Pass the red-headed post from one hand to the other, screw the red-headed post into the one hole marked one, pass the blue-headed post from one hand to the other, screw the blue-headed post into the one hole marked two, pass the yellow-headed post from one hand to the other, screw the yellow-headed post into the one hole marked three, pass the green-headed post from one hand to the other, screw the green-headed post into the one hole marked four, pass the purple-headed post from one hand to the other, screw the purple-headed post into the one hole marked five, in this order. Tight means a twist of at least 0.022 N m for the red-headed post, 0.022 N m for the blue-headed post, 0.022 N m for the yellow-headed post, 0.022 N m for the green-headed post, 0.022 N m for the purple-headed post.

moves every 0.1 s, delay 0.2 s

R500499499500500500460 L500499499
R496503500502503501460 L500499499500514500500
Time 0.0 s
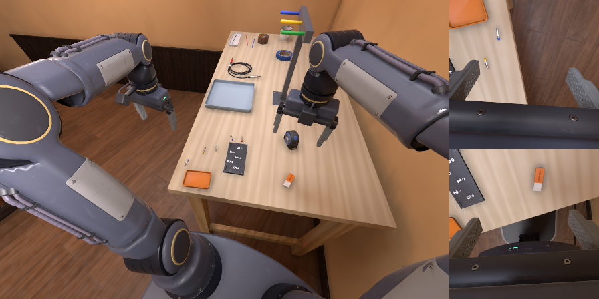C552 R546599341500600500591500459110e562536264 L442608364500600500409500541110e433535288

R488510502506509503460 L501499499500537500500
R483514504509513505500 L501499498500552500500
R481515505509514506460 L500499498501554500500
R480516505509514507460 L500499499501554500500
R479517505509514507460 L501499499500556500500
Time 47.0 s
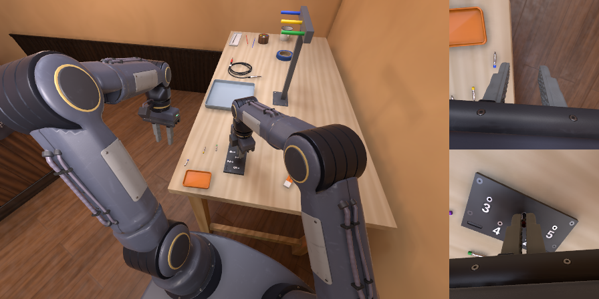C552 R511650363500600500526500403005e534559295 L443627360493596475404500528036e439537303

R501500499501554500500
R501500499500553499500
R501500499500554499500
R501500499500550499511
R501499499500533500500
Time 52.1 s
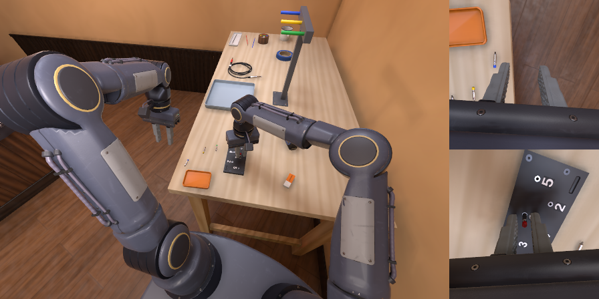C552 R512650363501600499403500477011e562574307 L442627360493596475404500528036e439537303

hold
R500500499501504500500
R500500499501522500500
R500500499500543501500
R500500499500553501500
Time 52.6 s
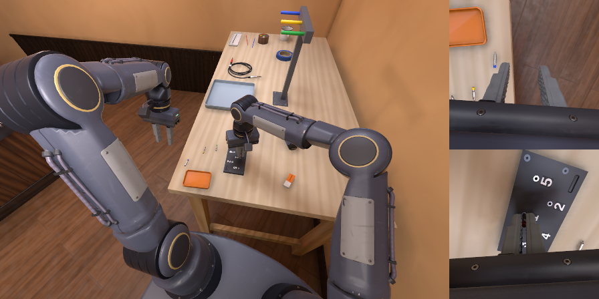C552 R511650363501600499401501484005e562574307 L442627360493596475404500528036e439537303

R500500499500554500500
R500500499500553499500e493494497
R500500499500554499500
R500500499501554500500
R500500499501553500500
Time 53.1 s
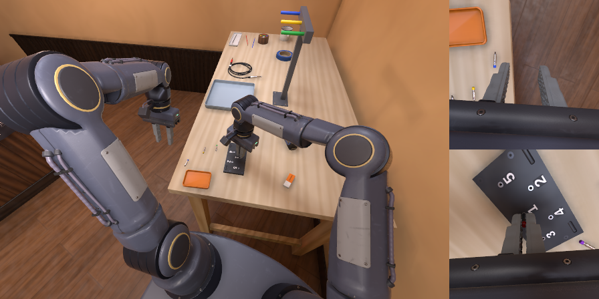C552 R511651363500600499431501573005e559570305 L442627360493596475404500528036e439537303

R500500499500554500500
R500500499500554500500
R500500499500553500500
R500500499500554500500
R500500499500554500500
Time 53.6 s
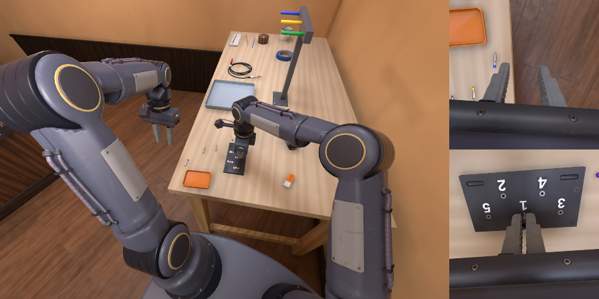C552 R511651363499600500525500597005e554565302 L442627360493596475404500528036e439537303

R500500499500554500500
R500500499500554500500
R500500499500554500500
R501500499500554500500
R501500499500553500500
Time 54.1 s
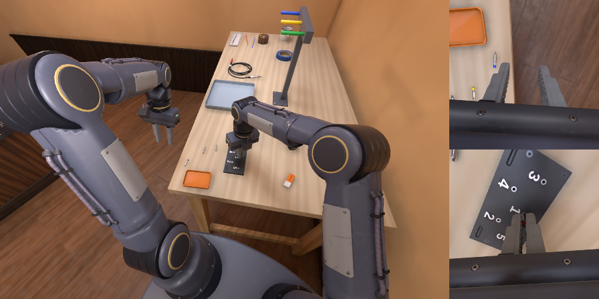C552 R511651363500600500596500530005e547562299 L442627360493596475404500528036e439537303

R501500499500553500500
R501500499500554500500
R501500499500555499500
R501500499500554499500
R501500499500553500500
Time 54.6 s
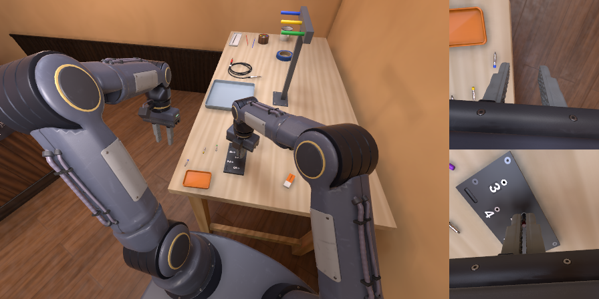C552 R512651363500600500576500435005e539560296 L443627360493596475404500528036e439537303

R501500499500553500500
R501500499500553500500
R501500499500554499500
R501500499500553499500
R501500499500554500500
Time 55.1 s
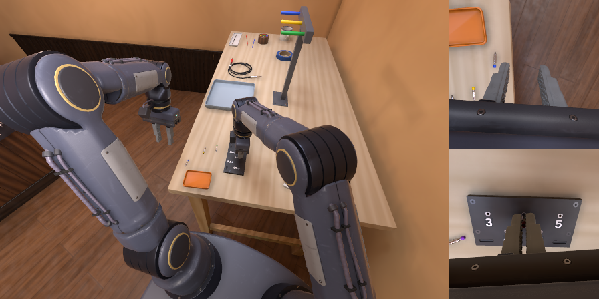C552 R512651363500600500485500401005e531560294 L443627360493596475404500528036e439537303

R501500499501553500500
R500500499500549499511
R500500499500532499500
R500500499500512500500
hold
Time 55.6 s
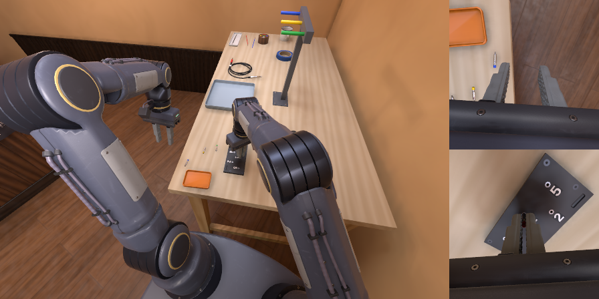C552 R512651363500600499411500454005e522561292 L443627360493596475404500528036e439537303

hold
hold
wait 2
R501499499501477500500e510498502
R501499499501454500500
R501499499500447500500
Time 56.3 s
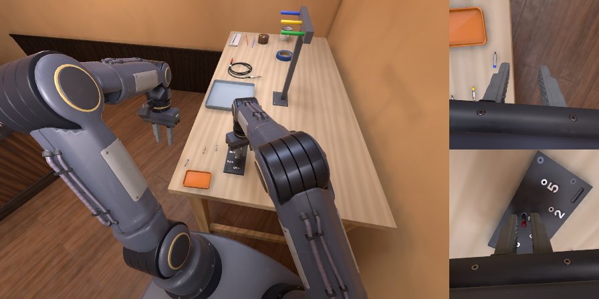C552 R511651363500600499409500458016e522562292 L443627360493596475404500528036e439537303

R500499499500447500500
R500499499500446500500
R501499499500446500500
R501499499500447500500
R500499499500445500500
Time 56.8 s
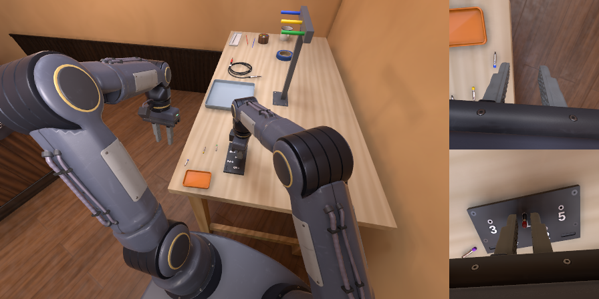C552 R512651363501600500480500402016e530560294 L443626360493597475404500528036e439537303

R500499499500445500500
R500499499500447500500
R500500498500448500500
R501500498500446500500
R501499499500447500500
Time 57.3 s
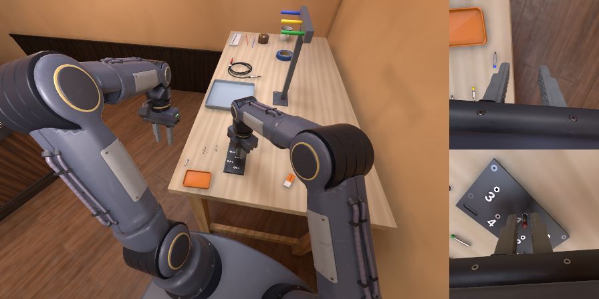C552 R511650363501600501572500431016e538560296 L443626360493596475404500528036e439537303

R500499499500445500500
R500499499500446500500
R501499499499447500500
R500499499500448500500
R500500499500446500500
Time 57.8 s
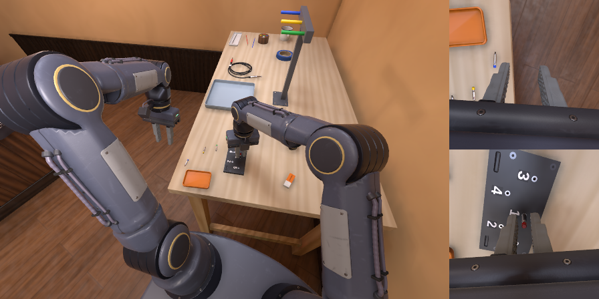C552 R511650363500600501597500526016e546561299 L442626360493596475404500528036e439537303

R500500498500446500500
R501500498500445500500
R500499499500446500500
R500499499500447500500
R501499499500447500500
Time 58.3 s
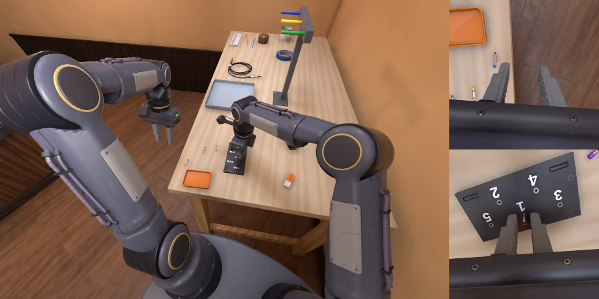C552 R511651363500600500529500596016e553565301 L442626360493596475404500528036e439537303

R501499499500446500500
R501499499500447500500
R500500498500446501500
R500500498500446500500
R500499499500446500500
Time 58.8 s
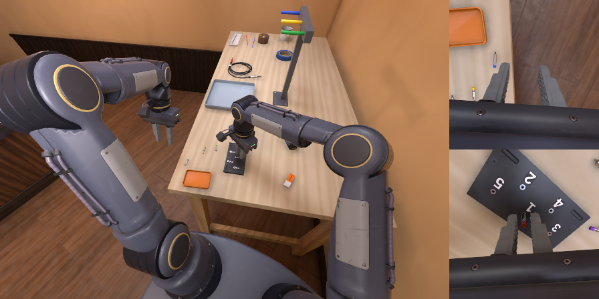C552 R511650363500600499435500576016e558569304 L442626360493596475404500528036e439537303

R500499499500447500500e509511505
R501499499500450500500
R501499499500469500500
R500499499500488501500
hold
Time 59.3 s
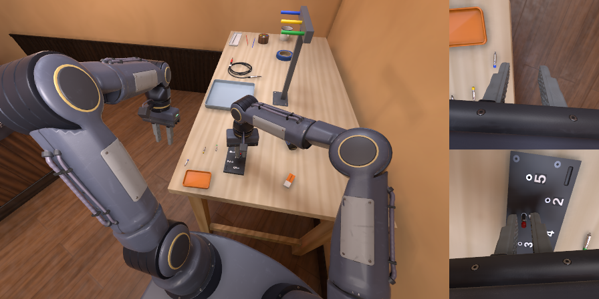C552 R512651363501600499401501488016e562574306 L442626360493596475404500528036e439537303

R500500499500500500484
hold
R501499499
hold
hold
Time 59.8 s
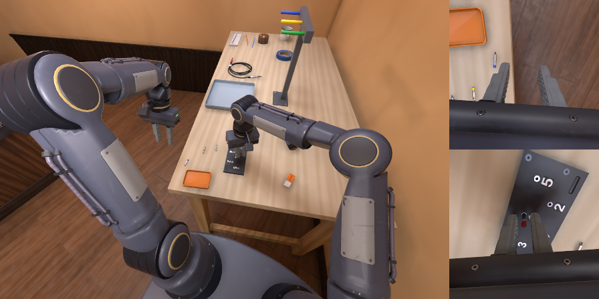C552 R511651363500600499403500477016e562575307 L442627360493596475404500528036e439537303

hold
R500499498500504500500
R500499498500522500500
R500499498500542500500
R500499498500551500500
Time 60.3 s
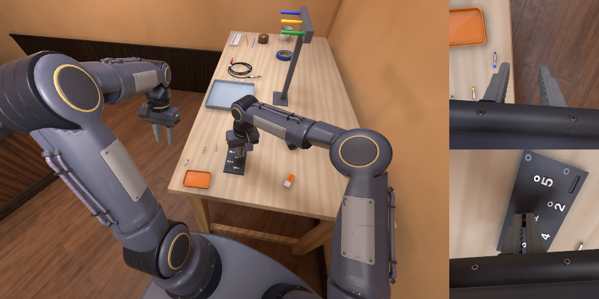C552 R511651363500600499402500479005e563574307 L442627360493596475404500528036e439537303

R500499499500551500500
R500499499500551500500
R500499499500553500500
R500499499500553500500
R500499499500552500500
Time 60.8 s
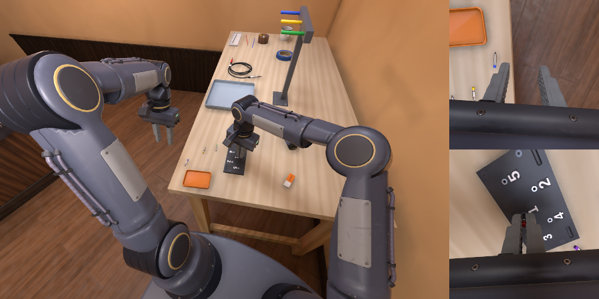C552 R511651363500600499422500563005e559570305 L442627360493596475404500528036e439537303

R500499499501552500500e493495497
R500499499500552500500
R500499499500553500500
R500499499500553500500
R500499499500552500500
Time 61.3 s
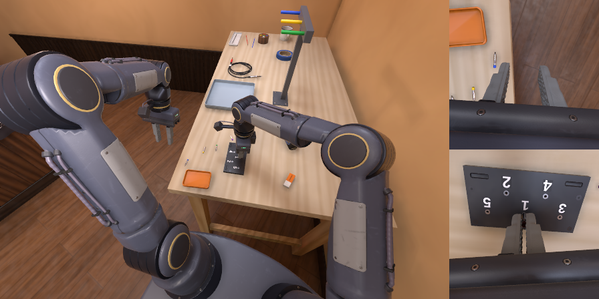C552 R512650363499600500510500600005e554566302 L442626360493596475404500528036e439537303

R500499499500552500500
R500499500500552500500
R500499500500552500500
R500499500501552500500
R500499500501552500500
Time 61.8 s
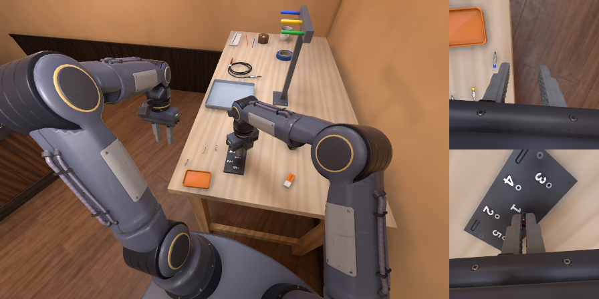C552 R511650363499600500589501545005e548562300 L442626360493596475404500528036e439537303

R501499500500553500500
R501499500500553500500
R501499499501552499500
R501499499501552499500
R501499499500552500500
